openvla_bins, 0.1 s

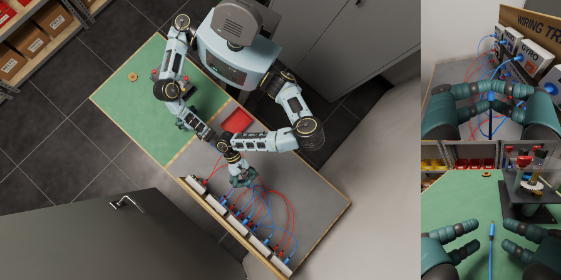R -158 -145 1346, -66 -52 55, 67 -73 11, 32, tips 19 -24 109, 19 24 109, -19 24 109, -19 -24 109. L 158 191 1049, 44 83 35, -87 49 -7, 0, tips 19 4 107, 19 -4 107, -19 -9 109, -19 9 109. Base. Camera 2213, 0 -15 -99

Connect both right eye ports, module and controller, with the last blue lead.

128 128 128 128 128 128 73 128 128 128 128 128 128 128 128 128 128 128 128 128 128 128 128 128 128 0 128 128 128 128 128 128 128 128 128 128 128 128 128 128 128
